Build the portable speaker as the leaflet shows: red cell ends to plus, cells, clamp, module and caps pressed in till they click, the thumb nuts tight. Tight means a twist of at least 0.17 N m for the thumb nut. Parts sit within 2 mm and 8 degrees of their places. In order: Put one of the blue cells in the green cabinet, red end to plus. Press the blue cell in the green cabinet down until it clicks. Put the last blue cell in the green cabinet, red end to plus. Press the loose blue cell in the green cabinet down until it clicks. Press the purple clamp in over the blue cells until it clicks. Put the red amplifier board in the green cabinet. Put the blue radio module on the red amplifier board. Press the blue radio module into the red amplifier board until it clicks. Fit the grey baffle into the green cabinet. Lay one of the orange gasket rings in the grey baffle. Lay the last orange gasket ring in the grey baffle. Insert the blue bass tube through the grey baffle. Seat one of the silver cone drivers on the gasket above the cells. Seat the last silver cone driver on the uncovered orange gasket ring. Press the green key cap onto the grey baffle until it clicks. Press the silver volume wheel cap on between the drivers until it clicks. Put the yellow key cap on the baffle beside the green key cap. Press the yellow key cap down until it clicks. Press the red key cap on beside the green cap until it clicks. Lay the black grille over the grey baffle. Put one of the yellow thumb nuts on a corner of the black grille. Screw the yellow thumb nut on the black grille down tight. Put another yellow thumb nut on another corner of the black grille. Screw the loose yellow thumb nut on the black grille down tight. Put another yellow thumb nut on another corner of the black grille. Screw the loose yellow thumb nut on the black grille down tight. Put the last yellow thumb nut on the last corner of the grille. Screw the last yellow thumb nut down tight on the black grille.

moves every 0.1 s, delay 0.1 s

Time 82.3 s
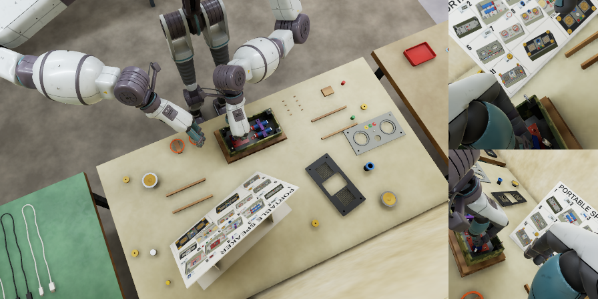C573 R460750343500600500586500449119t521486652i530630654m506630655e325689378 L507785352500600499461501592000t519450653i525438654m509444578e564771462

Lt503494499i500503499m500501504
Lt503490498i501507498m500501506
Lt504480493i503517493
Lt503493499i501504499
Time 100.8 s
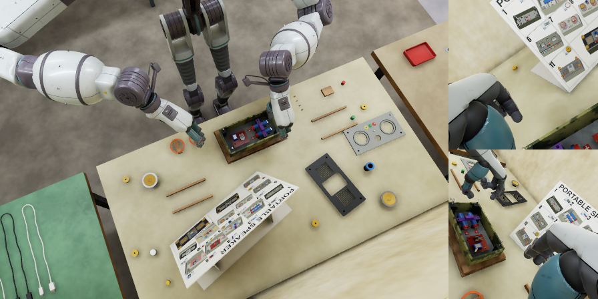C573 R460750343500600500586500448119t521486652i530630654m506630655e325689378 L546770356500600499460501591037t523480642i522400649m508446593e587760474

L552509504t500494496i502509491
L552509504t500495498i500501502m500500499
L552509504t500489498i500506502m500500497
L552508504t500502500i500501498m500499500
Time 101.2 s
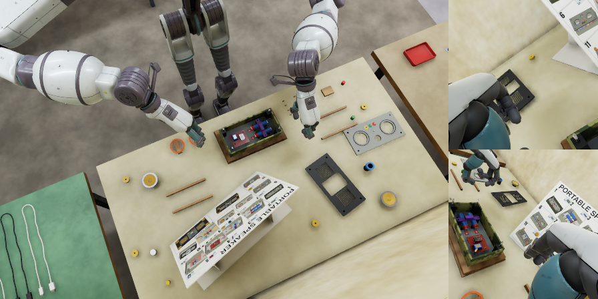C573 R460750343500600500586500449119t521486652i530630654m506630655e325689378 L571775358501600499460501592024t524472633i524409638m508446593e600751489

L552508504499500500500t500501500i500500496m500500501
L552509505t500503501i500499498
L552509504499500499500i500501500e518480520
L551509504
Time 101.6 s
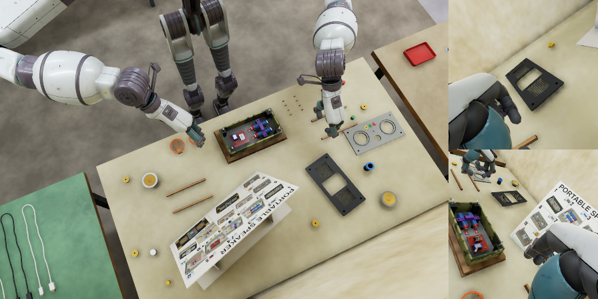C573 R460750343500600500586500449119t521486652i530630654m506630655e325689378 L594778360501600498460502592022t524471633i525411635m508446593e607743498

L551509504
L552508504499501500500
L552509504
L552509504
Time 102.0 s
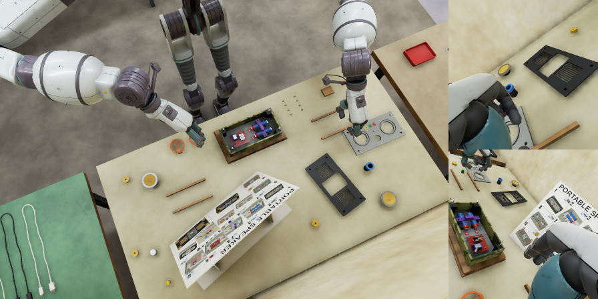C573 R460750343500600500586500448119t521486652i530630654m506630655e325689378 L613782362502600498461503592021t524471633i525413635m508446593e611738502

L552509504
L551508504
L545507504
L538506503499500499500
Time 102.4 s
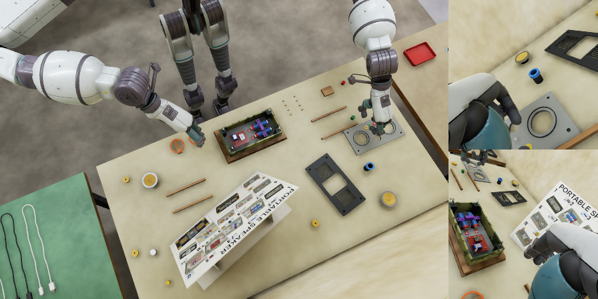C573 R460750343500600500586500448119t521486652i530630654m506630655e325689378 L638786365501600498461503592021t524471633i525413635m508446593e616731505

L529505503
L520503502
L510501501
L503500500
